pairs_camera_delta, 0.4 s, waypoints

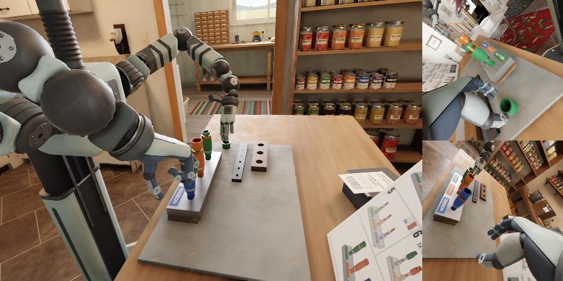R -65 77 397, 8 89 45, 74 -36 57, 39, tips 13 13 104, 20 65 105, 6 65 105, -8 33 56. L 59 -17 908, 8 89 45, 19 -46 87, 39, tips 12 -13 105, 20 -65 106, 5 -65 105, -9 -34 55. Base. Camera 460, -8 -89 -45

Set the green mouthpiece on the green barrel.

R: position x=+0 y=+0 z=+0 grip=+1 thumb thumb_x=-1 thumb_y=-1 thumb_z=+0 index index_x=+0 index_y=+0 index_z=+0 middle middle_x=+0 middle_y=+0 middle_z=+0 ring ring_x=+0 ring_y=+0 ring_z=+0 | L: position x=+0 y=+27 z=+15 grip=-1 thumb thumb_x=+0 thumb_y=+0 thumb_z=+0 index index_x=+0 index_y=+1 index_z=+0 middle middle_x=+0 middle_y=+0 middle_z=+0 ring ring_x=+0 ring_y=+0 ring_z=-1 | base forward=+0 left=+0 turn_left=+0.0
